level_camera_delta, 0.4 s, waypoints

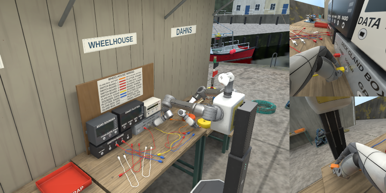R 539 1131 1859, 74 67 8, 11 0 -99, 3, tips 16 36 134, 18 61 135, 7 49 68, -11 46 60. L 40 1122 1897, -52 72 46, 67 0 75, 1, tips 17 -38 133, 17 -63 134, 7 -48 67, -11 -46 60. Base. Camera 1168, -1 38 92, 100 3 0

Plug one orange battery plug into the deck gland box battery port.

R500500500500500500497t502518494i503483493m500500500r500500500 L498499503500500500499t500463481i508537478r500501500 B500500500
